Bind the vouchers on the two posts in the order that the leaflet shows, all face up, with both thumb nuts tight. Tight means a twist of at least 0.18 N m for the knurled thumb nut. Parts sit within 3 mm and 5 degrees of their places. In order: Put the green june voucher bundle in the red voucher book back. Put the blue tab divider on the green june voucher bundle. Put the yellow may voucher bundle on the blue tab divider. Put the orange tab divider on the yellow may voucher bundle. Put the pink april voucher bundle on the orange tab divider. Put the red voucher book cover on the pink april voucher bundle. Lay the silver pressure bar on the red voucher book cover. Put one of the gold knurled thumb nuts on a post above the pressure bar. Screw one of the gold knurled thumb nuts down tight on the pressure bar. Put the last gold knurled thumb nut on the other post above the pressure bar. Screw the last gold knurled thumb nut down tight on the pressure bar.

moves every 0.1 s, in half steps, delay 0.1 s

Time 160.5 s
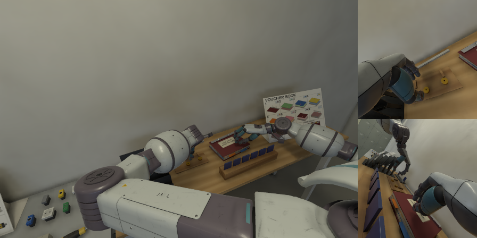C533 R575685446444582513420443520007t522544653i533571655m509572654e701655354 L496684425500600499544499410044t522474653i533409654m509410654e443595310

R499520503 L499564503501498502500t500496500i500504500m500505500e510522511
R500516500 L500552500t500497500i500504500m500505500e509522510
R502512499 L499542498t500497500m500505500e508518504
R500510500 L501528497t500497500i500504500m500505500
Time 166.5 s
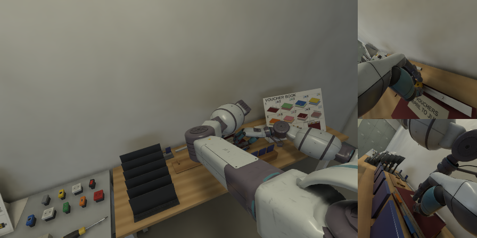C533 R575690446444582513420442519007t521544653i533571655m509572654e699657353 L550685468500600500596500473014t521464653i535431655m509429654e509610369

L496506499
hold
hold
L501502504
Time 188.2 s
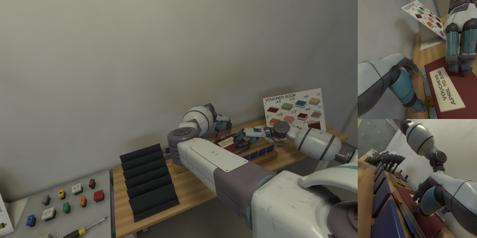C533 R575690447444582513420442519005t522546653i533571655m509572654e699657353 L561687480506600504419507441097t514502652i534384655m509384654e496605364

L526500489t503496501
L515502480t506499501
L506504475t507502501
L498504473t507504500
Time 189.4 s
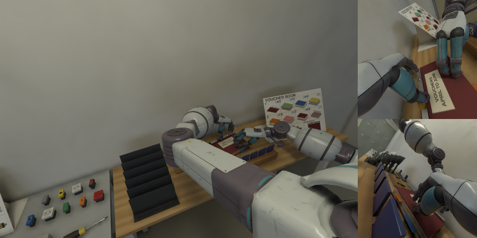C533 R575690446444581513421442519004t521547653i533571655m509572654e699658353 L561686475507600504420508441086t537490654i534384655m509384654e490604361

Rt500483503 L493506530t485526495
Rt501482503 L504506524t480521495
L510504518t477517495
Rt501482503 L513502508t475511496
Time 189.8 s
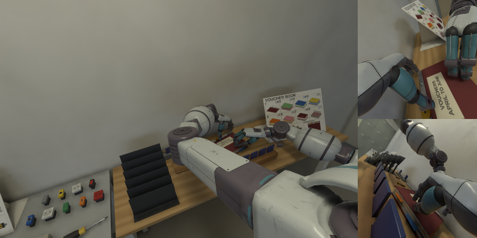C533 R575690446444581514421442519004t520547653i533571655m509572654e699658353 L563687479507600503421507439106t539510652i534384655m509384654e495605364

Rt501481503 L513498496t473506496
Rt502481503 L508496487t472502497
L502496480t473498497e484488495
Rt502482502 L493498479t476495497e480486492
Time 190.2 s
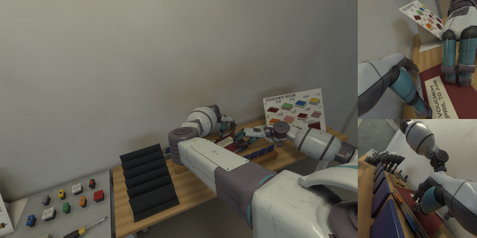C533 R575690447444581514421442519006t520546653i533571655m509572654e699657353 L566687476507600504421508439111t522516650i534384655m509384654e492604362

L481498481t482494498
L469500483t485496497
L458500482t489498497
R499514498 L460502486t491504497
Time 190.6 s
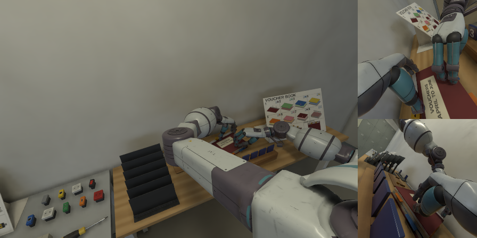C533 R575690447444581514421442519006t522545652i533571655m509572654e699657353 L564687471507600505420508440094t513498652i534384655m509384654e486603359

L469504496t491511496
Rt501483504 Lt493516496
Lt494518496
Rt501484504 Lt497518496
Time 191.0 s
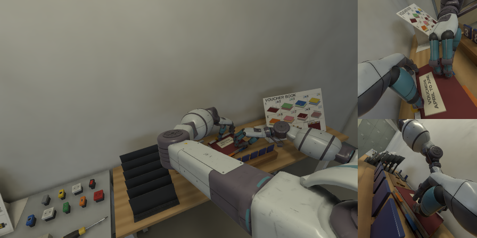C533 R575690447444581514421442519007t522544653i533571655m509572654e699657353 L561687469507600504420508441092t515496652i534384655m509384654e485603358

L493498504t506498502i500503500m500504501
Rt501485503 L501492502t510497504i500507500m500508500
Rt501486503 L501482504t509496504i500510500m500510500
L499478503i500511500m500511500
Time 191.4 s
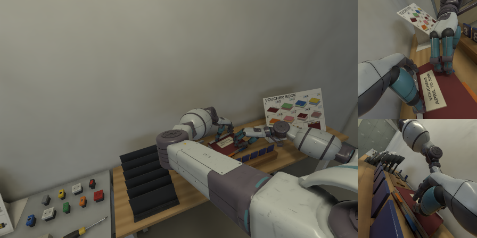C533 R575690447444582513420442519007t522544653i533571655m509572654e699657353 L560685469506600504419507441095t518504652i534389655m509389654e484602358

L496482501i500511500m500511500
L489494499499500503500i500511500m500511500
L485502499i500511500m500511500
L485504499499500503500t500496501i500501500m500501500e494490500
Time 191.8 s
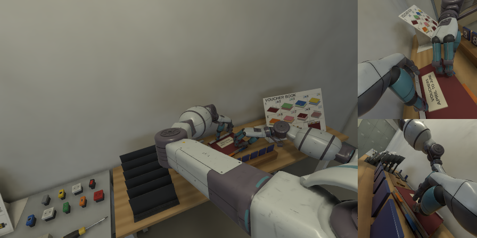C533 R575690447444582513421442519006t522545653i533571655m509572654e699657353 L558682469505600504419506441081t521504653i534402655m509403654e483601357

Rt501486503 L485504499497500503500t500485501i499503499m500503499
L485502499t500498500i500502500m500502500
Rt500486503 L484506497498500501500t500498499i500505500m500505500
L484506497497500503500t500499499
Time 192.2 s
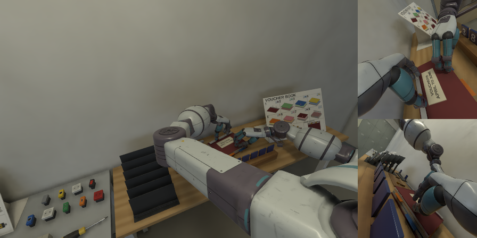C533 R575690447444582513421442519006t522545653i533571655m509572654e699657353 L555683468503600503419504441069t521496654i533407654m509407654e481600357

L485504499t500493499
L485504499499500503500t500490500i500501500
L485506499499500503500t500489500
Rt500485502 L485504499497500503500t500489500
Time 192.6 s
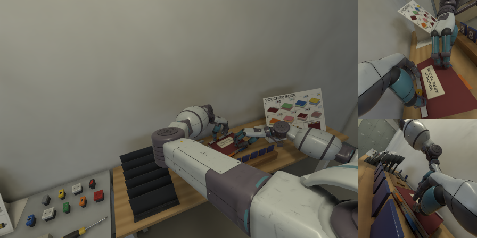C533 R575690447444582513420442519006t522545653i533571655m509572654e699657353 L551684467501600501419502441060t521490653i534409654m509409654e480599356

L487502500499490503500t500488500e492478501
L494502500498470501500t500497500i500501500m500501500e483458499
L496500501500456500500t501488499i499506499m500506499
Rt500486503 L498504501501454502500t500499500i500500501m500500501
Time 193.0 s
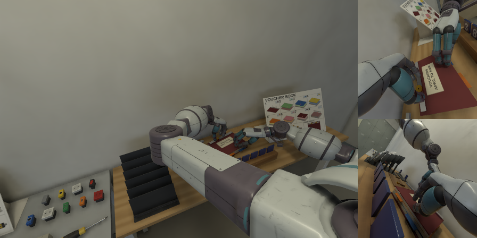C533 R575690447444582513420442519006t522545653i533571655m509572654e699657353 L549684467500600500429500430049t522479653i534410654m509410654e478592356

L501502502501454502500t500496500i500499500m500499500e491472499
Rt500486503 L503502501500452500500e491502492
L501504502502452499500m500499500e491526486
L499502503503450501500
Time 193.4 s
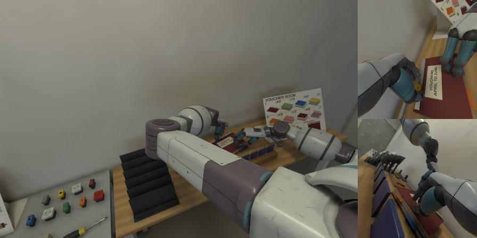C533 R575690447444582513421442519006t522545653i533571655m509572654e699657353 L550684466500600499457499410044t522475653i533410654m509410654e476591355

Rt500487503 L499500503501444502500
Rt500487503 L503500503503436501500
L503502501503428501500
L501502502501420502500
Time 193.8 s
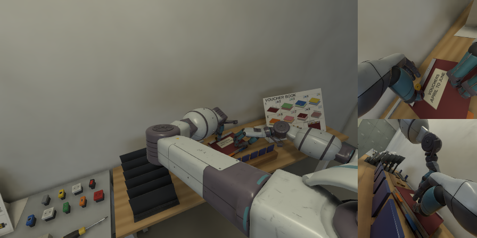C533 R575690447444582513420442519006t522545653i533571655m509572654e699657353 L550684467501600500494500400044t522475653i533410654m509410654e477595355

L501502502501416504500e553524533
L503502501499416504500
Rt500487503 L503500503499416504500e575520541
L503502501499414504500
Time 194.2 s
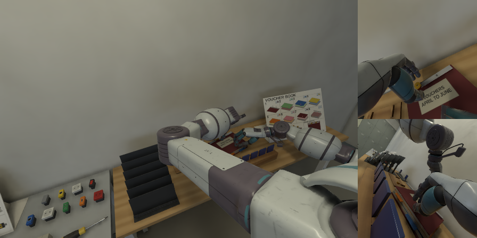C533 R575690447444582513420442519006t521545653i533571655m509572654e699657353 L550684467502600500552499415044t522475653i533410654m509410654e486601360

L503504501499414503500e589522540
L502504499497416503500
Rt500487503 L502502499497440503500
hold
